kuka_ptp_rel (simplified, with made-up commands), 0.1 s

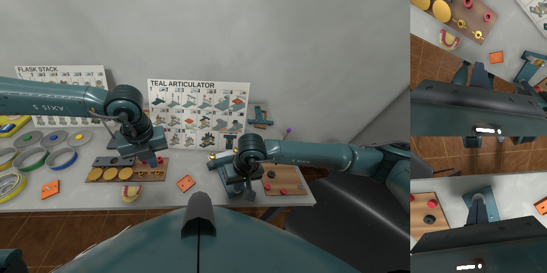R joints 61 40 -86 122 -117 89 72, 336 -121 38, 1 0 -100, -15 99 0, 0. L joints 105 43 -111 124 -87 75 -85, 363 146 152, 0 0 -100, 28 -96 0, 0. Torso joints 404. Base. Head -2 47. Camera 109 -2 532, 69 -2 -73, -3 -100 0

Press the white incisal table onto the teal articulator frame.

R: PTP_REL {A1 0.64, A2 0.06, A3 0.53, A4 0.51, A5 0.91, A6 0.76, A7 0.21}
R: GRIP(40.0)
L: PTP_REL {A1 -1.23, A2 -2.01, A3 -0.21, A4 -0.89, A5 -1.02, A6 -0.84, A7 4.25}
L: GRIP(40.0)
